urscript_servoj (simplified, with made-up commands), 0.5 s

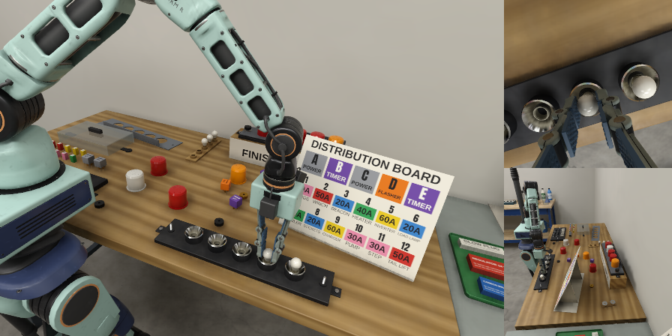R joints 63 44 -11 96 11 40 -76, 198 -496 58, -1 0 -100, -6 -100 0, 23. Torso joints 435. Base. Camera -302 -611 558, 82 29 -49, 37 -93 8
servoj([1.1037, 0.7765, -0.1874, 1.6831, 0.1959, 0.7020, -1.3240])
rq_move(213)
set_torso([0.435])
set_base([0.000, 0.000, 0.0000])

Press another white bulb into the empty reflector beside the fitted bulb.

servoj([1.1043, 0.7776, -0.1870, 1.6813, 0.1961, 0.7041, -1.3243])
rq_move(194)
